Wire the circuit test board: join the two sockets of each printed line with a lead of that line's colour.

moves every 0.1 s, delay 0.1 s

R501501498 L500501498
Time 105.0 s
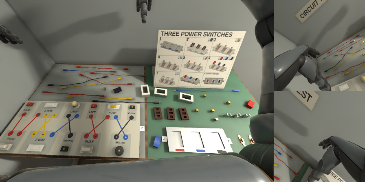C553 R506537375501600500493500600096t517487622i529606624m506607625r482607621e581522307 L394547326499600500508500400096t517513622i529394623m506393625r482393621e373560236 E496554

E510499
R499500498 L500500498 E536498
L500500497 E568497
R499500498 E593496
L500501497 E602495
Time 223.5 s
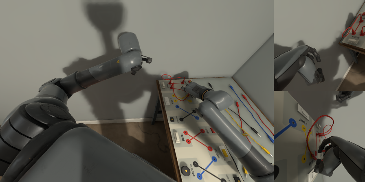C551 R581629351537577552431485571009t517528608i526565609m506544575r487541567e598601224 L496603368484599493471489405010t517472607i526435609m506457575r487460566e411585317 E528552

R498511500
R497510500
R498506499
hold
hold
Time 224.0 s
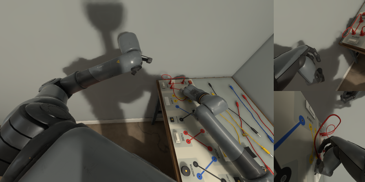C551 R581633351538575554431485571009t517529608i526564608m506544575r487541567e596604222 L496603368484599493471489405010t517472607i526435609m506457575r487460566e411585317 E528552

R498502499t500501500i500498501
R498501499t500503500i499496501
Ri499495500
Rt500503500i499495500
Ri499495500
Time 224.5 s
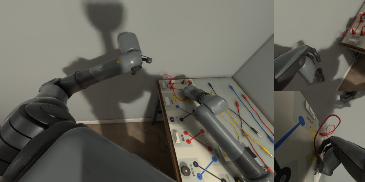C551 R581633351538576553431485571005t517531608i525561609m506544575r487541567e596603222 L496603368484599493471489405010t517472607i526435609m506457575r487460566e411585317 E528552

Rt500502500i499495500
Rt500503500i500501500
Rt500504500i500502500
Rt500499500i500499500
Rt501502498i500495499m500500499r500500499
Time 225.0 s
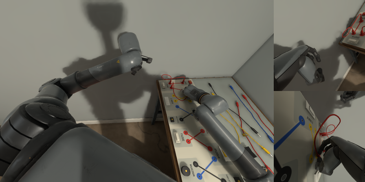C551 R581633351538576553431485571000t517535608i525558609m506544575r487541567e596603222 L496603368484599493471489405010t517472607i526435609m506457575r487460566e411585317 E528552

Rt501506496i499491496m500500497r500500497
Rt501510495i499490495
Rm500500497r500500497
Rt502510495i499490494m500500497r500500497
Rt503511495m500500497r500500497
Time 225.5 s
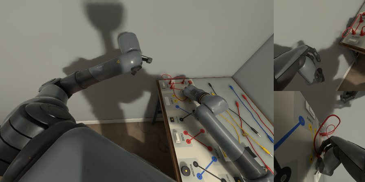C551 R581633351538576553431485571000t516535607i525556609m506544571r487541563e596603222 L496603368484599493471489405010t517472607i526435609m506457575r487460566e411585317 E528552

R498501500m500500497r500500497
R498497500498501503500m500500497r500500497 L498502499499499498500
R499491500496503507500t502509496i499491495m500500497 L498502499499499496500
R499484501495505510500t502506498i499494497m500500497r500501498 L499503499500499495500
R498481501493506512500t502504498i500495497m500500497r500501498 L501503499500498494500
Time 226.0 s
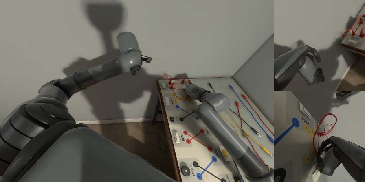C551 R581631351534580549435483574000t516535607i525556609m506544566r487541559e597602223 L496603367488599493472489405010t517472607i526435609m506457575r487460566e411586316 E528552

R499481502492506514500m500501498 L503504498499498492500
R500482502492507514500r500501499 L505505498499498492500
R500484503492507514500 L506507498499498493500
R499485503492507514500 L508507498500498493500
R499486503492507514500 L509507498500499492500
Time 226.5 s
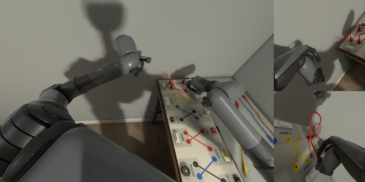C551 R581621352516593533450479584000t517534607i525555609m506545564r486542557e601597229 L501605367501600491474492404010t517472607i526435609m506457575r487460567e411590313 E528552

R499487503493507513500 L510508497499499492500
R499489504493507513500 L510509497499498493500
R499490505492507514500 L512509497500498493500
R499493504492507514500 L513509498500498492500
R499494504493507513500 L513509498499498492500
